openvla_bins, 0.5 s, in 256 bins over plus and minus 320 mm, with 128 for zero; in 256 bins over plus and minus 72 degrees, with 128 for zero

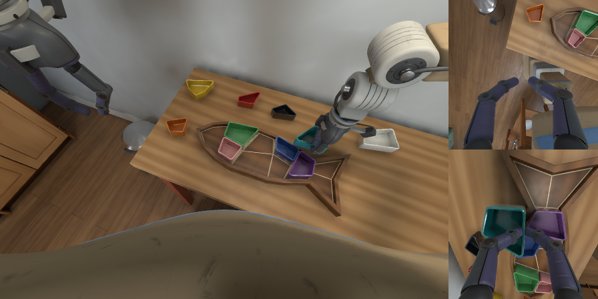R 275 -14 555, 3 40 92, -37 86 -36, 0, tips 0 -7 145, 0 7 145. L -235 -73 323, 0 45 89, 100 0 0, 16, tips 0 17 146, 0 -16 147. Base. Head 0 63. Camera 1449, 0 -45 -89

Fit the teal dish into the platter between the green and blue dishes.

79 124 130 127 119 109 0 128 128 128 128 128 128 127 128 128 128 128 128 33 128 128 128 128 128 128 128 128 128 128 128
